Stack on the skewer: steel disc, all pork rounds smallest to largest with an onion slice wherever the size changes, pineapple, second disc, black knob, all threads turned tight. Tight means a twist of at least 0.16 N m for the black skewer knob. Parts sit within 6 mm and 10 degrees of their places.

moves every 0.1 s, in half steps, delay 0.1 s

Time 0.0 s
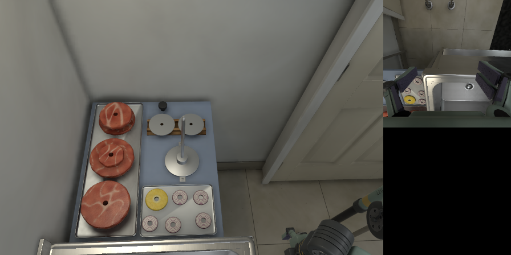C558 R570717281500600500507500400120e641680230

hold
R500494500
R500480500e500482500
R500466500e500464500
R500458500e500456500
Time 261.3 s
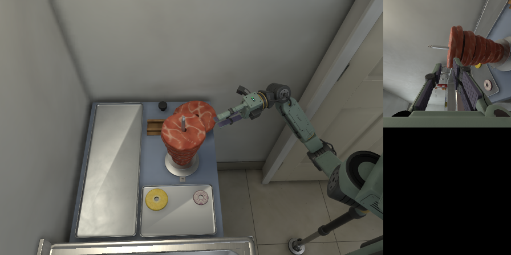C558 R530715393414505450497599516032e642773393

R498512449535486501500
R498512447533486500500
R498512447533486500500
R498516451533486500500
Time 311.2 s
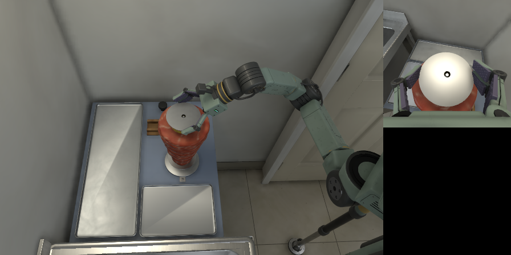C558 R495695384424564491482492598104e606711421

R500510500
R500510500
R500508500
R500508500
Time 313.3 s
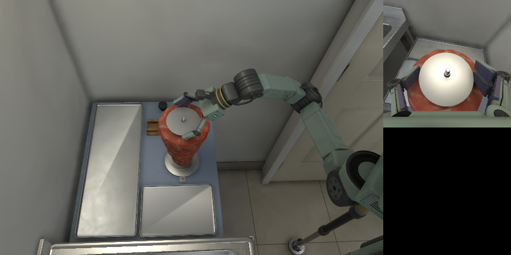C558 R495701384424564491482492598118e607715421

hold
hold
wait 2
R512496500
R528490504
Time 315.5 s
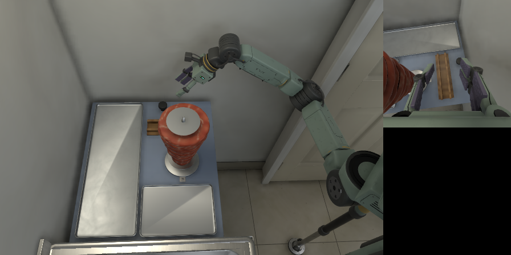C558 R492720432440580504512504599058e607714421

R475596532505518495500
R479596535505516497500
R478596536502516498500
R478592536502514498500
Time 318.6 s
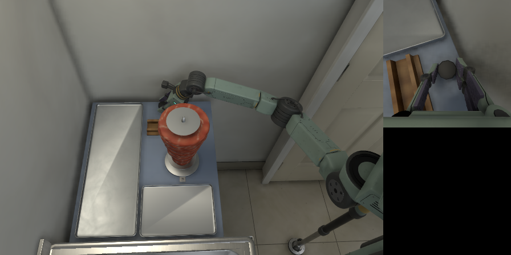C558 R474767448445582517530500595038e595731415

R500500500
hold
hold
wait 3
R500486500
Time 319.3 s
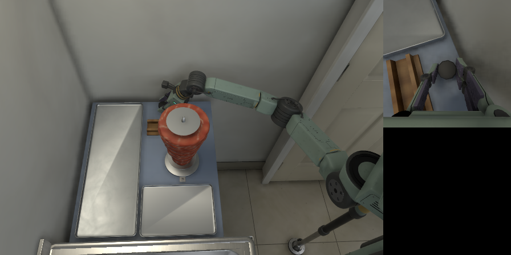C558 R475767448445582517530500595038e595731415

R500470500
R503444495500498502500e501484504
R505426483501494504500
R514412470503490505500
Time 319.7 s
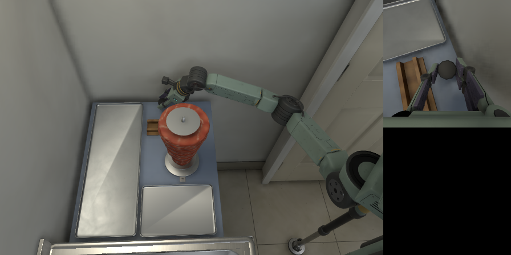C558 R475756446444581517528500596038e596727417

R518412459503486507500
R522410453503484507500
R524414452501482506500
R524410452501482506500
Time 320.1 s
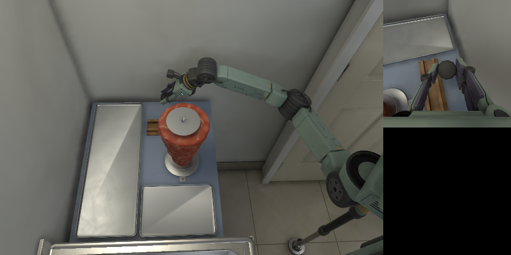C558 R480736436438578512517498599038e602721419

R523410456499484504500
R521408457500486502500
R519408457500486500500
R519410457500486500500
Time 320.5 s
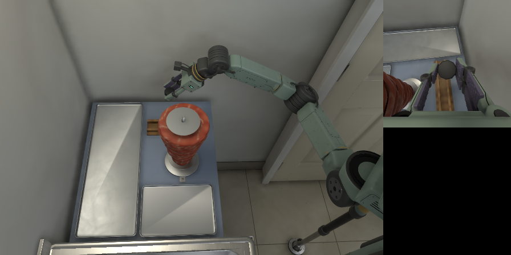C558 R485716427436576505506498600038e604712421

R517410455498486500500
R516414448498486498500e487458495
R514418442500488498500
R514428429501490496500
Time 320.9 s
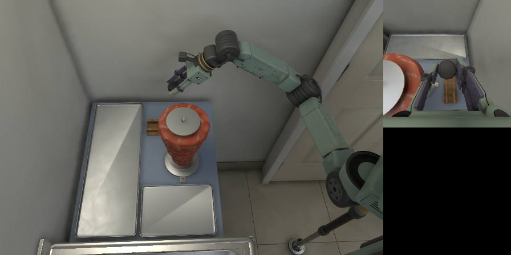C558 R489697415436577499496498600038e601702420

R518440418499490494500
R522454413500492492500
R524462413498494489500
R525480415498496491500
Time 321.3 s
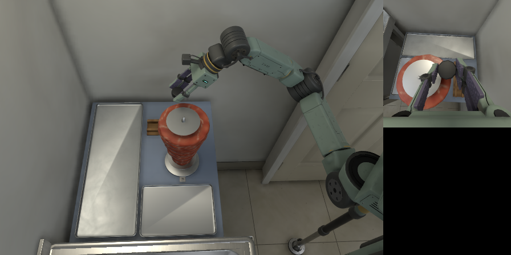C558 R493685396441581495490499599038e598692418

R523496427499496496500
R516506450e494504501
R510508471498498498500
R504506489
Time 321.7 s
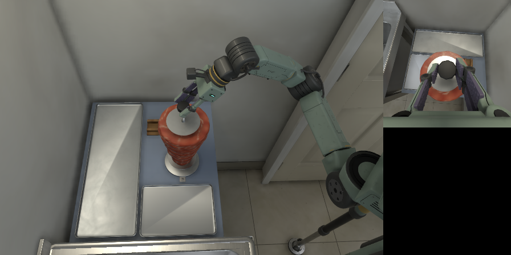C558 R497685385442582494488499599038e598691417

R500504498
hold
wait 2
R500502500
R498506500
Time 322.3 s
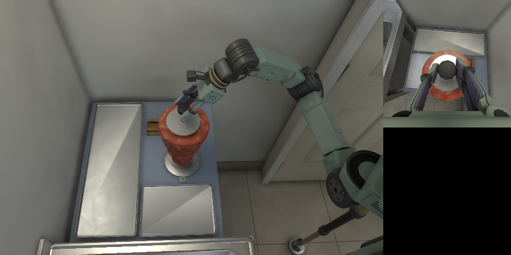C558 R497686384443582493488500599038e597691417

R498510500
R498510500
R500506500
R500504500
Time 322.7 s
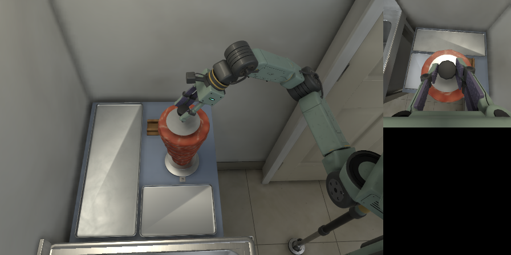C558 R497688384443582493488500599038e597692418

R500504500
R500504500
R500506500
R500508500
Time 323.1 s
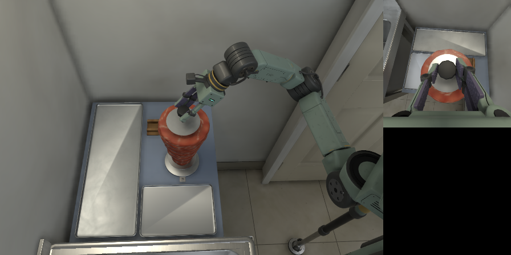C558 R497689384443582493488500599038e598693418

R500508500
R500506500
R500506500
hold
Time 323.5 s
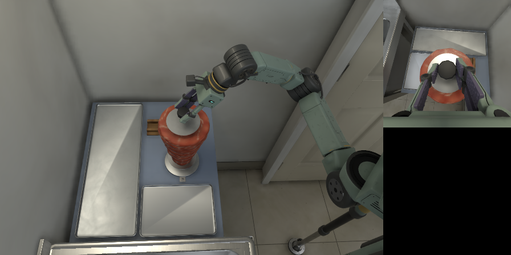C558 R497691384443582493488500599038e598694418

R500504500
R500504500
hold
hold
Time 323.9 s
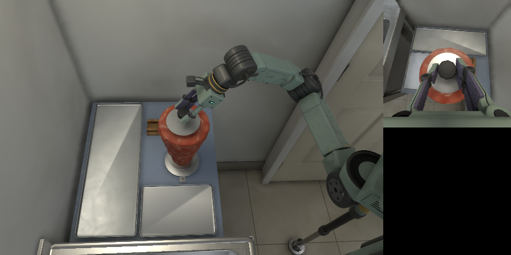C558 R497691384443582493488500599038e598694418

R498502500500500500511
hold
hold
hold
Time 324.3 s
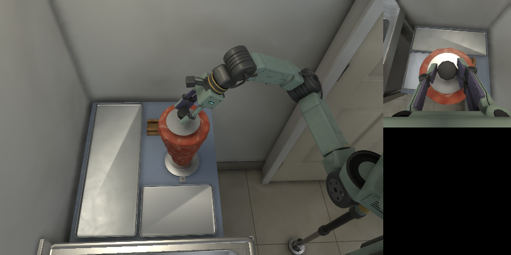C558 R497691384443582493488500599049e598694418

R502502500501500496500
R500502500502500482500
R498502500504500472500
R498502498504500468500e471438474
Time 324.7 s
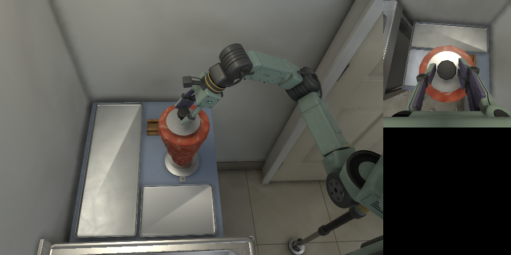C558 R497692384451587494488500599049e596692417

R500502500504500468500e475432471
R500500502504502468500
R498500500504500470500
R498502500504500470500
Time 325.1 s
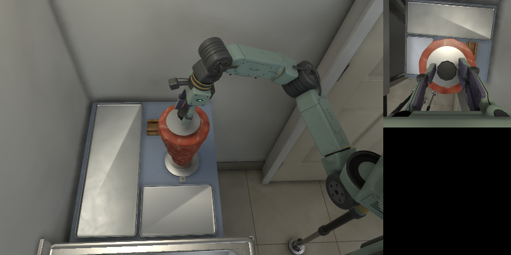C558 R496692384476597497488500599049e586678409

R500502500504500468500
R500502500504500468500
R500502498503500474500
R500500500503500486500
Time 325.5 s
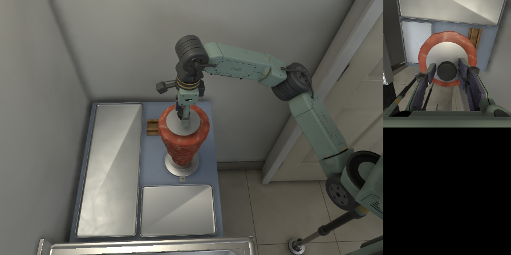C558 R496693384499600499488501599049e576673401

hold
hold
R500500500500500500485
hold
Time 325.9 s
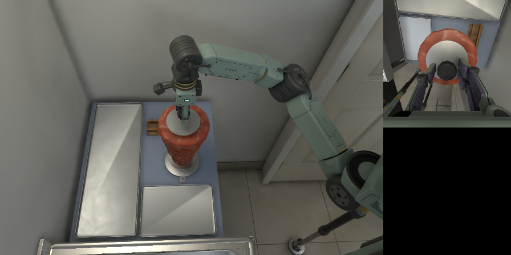C558 R496692384500600500488500599049e575672400

hold
hold
hold
hold
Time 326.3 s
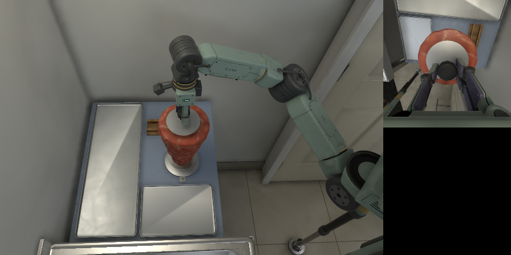C558 R496692384500600500488500599038e575672400

R500500500500516502496
R500502500502556500500
R500502500500588500500
R500502500500600500500
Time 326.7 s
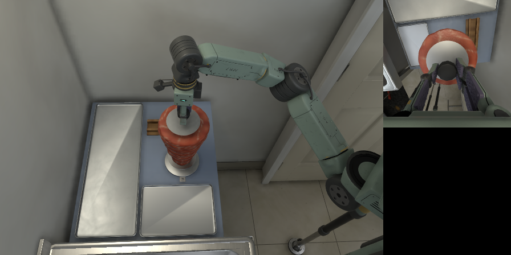C558 R496692384500600500525500597038e576671400

R500502500500602500500
R500502500500602500500
R500502500500600500500
R500502500500602500500
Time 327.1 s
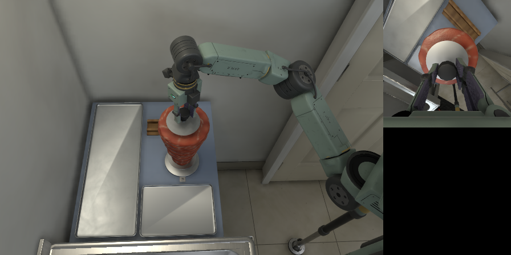C558 R496693384500600500586500551038e578667399

R500502502500600500500
R500502500500600500500
R500502500500600500500
R500502500498600500500
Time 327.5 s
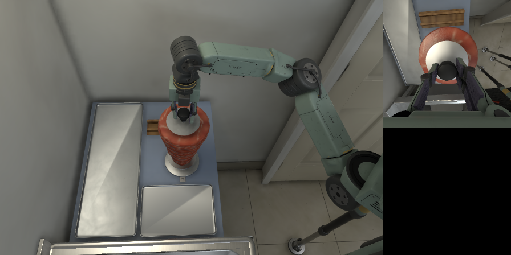C558 R496693384500600500597500478038e580662398

R500502500500600500500
R500502500500600500500
R500502500500586500500
R500502500500544500500
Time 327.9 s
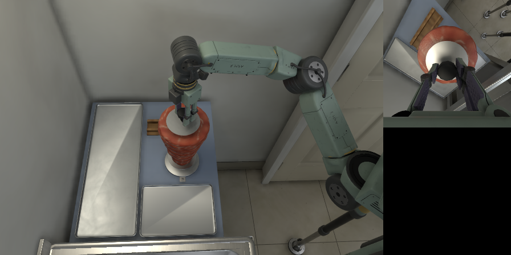C558 R496693384500600500558500419038e582658395

R500502500500512500500
hold
hold
R500502500500500500511
hold
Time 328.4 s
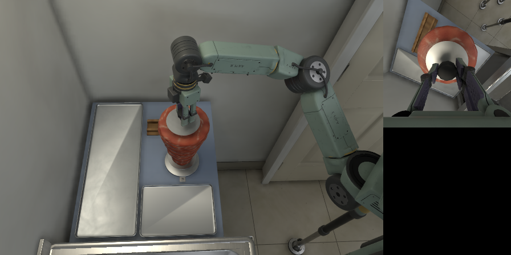C558 R496693384500600500553500415038e582657395

hold
hold
R500498500
hold
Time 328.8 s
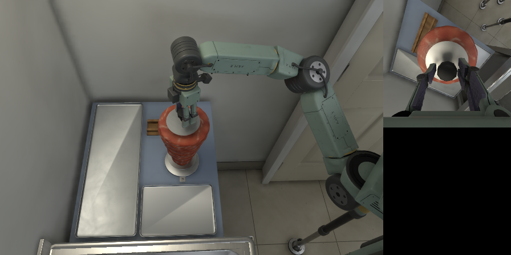C558 R496693384500600500553500415049e582657395

R500500500500482500500
R500500500500440500500
R500500500500408500500
R500500500500396500500
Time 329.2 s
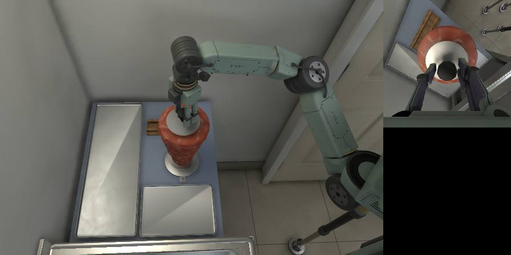C558 R496693384500600500576500435049e582660397

R500500500500394498500
R500500500500392498500
R498500500500392500500
R500500500500394502500
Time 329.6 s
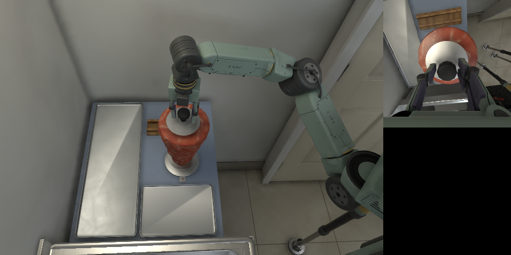C558 R496693384500600500599500511049e579664398

R500500500500396500500
R500500500500392500500
R500502500500392500500e488524508
R502502500502394500500
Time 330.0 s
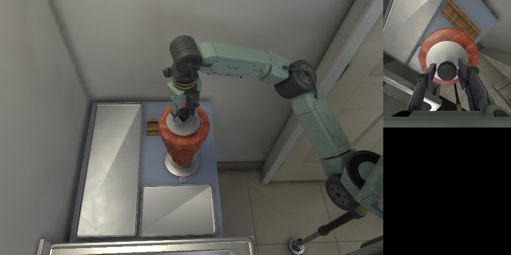C558 R496693384500600500561500579049e577669400

R500500500500392500500
R500500498500392500500
R498500500500392500500
R500500500500392500500e498504500
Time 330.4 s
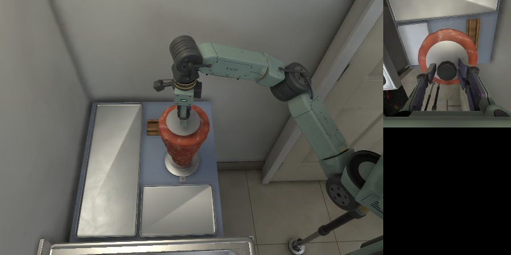C558 R496693384500600500485500599049e575672400

R500500500500392500500
R500500500500394500500e502500500
R500500500500392500500
R500500500500394500500e502500500
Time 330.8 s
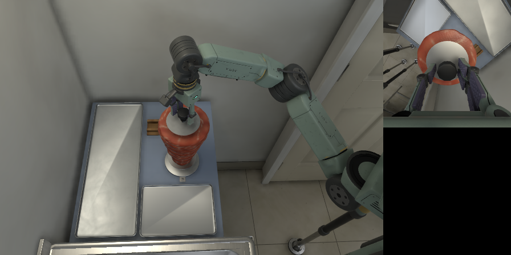C558 R496693384500600500417500557049e575673400

R500502500500394500500e502496498
R500500502500394500500
R500498500500394500500e500496498
R500500500500394500500
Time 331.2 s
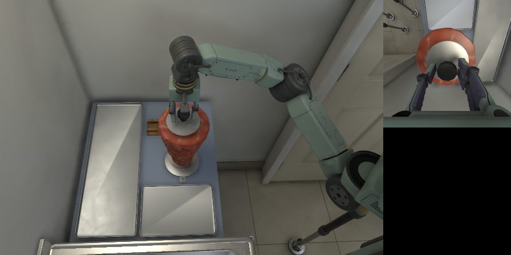C558 R496693384500600500402500479049e575672400

R500500500500394500500e502500500
R500500500500392500500
R500500500500394500500e502498500
R500500498500392500500
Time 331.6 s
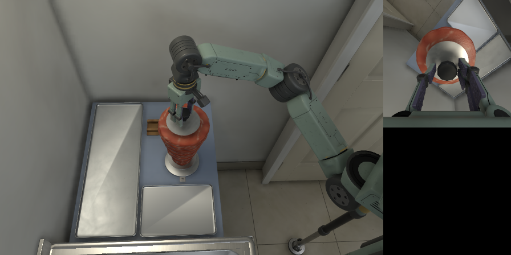C558 R496693384500600500448500414049e575672400

R500500500500410502500e502498500
R500502500500454502500
R500500502500486500500
hold
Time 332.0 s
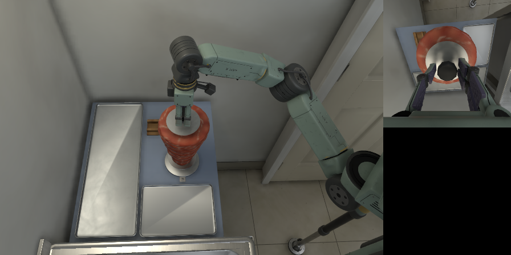C558 R496693384500600500497500400049e576672401

R500500500500500500486
hold
hold
hold
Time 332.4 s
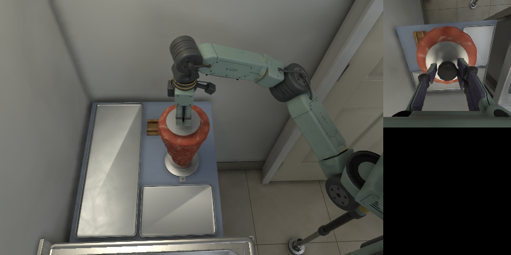C558 R496693384500600500498500400039e576672400

R500500500
hold
R500500500500518500496
R500500500500560500500
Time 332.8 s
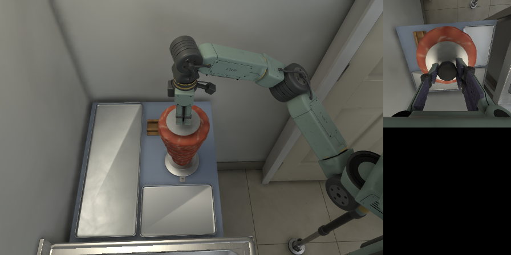C558 R496693384500600500496500400038e576672400

R500500500500596500500
R500500500500606500500
R500500500500606500500
R500500500500608500500
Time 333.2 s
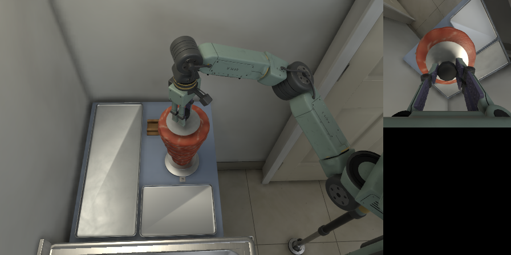C558 R496693384500600500426500433038e578669400

R500500500500610500500
R500500500500608500500
R500500500500610500500
R500500500500608500500
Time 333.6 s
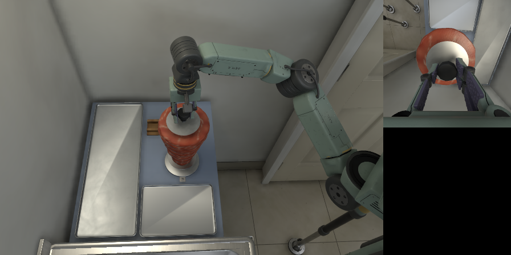C558 R496693384500600500400500509038e579665398

R500500500500610500500
R500500500500610500500
R500500500500608500500e502496498
R500500500500610500500
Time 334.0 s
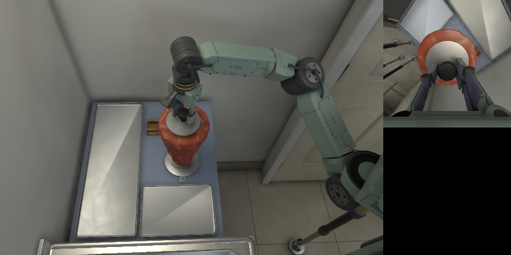C558 R496693384500600500440500580038e581662397

R500500500498608500500e497504504
R500500500500608500500
R500500500500610500500e500500500
R500500500500608500500e500504500
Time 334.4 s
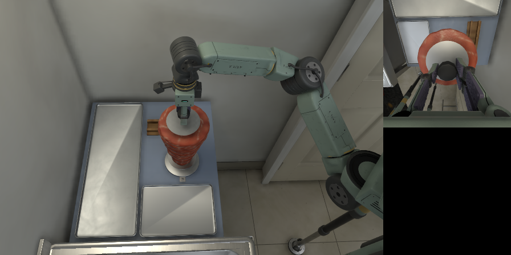C558 R496693384500600500518500598037e581661397

R500500500500610500500e500500500
R500500500500610500500e500504502
R500500500500608500500
R500500500500608500500e500502500
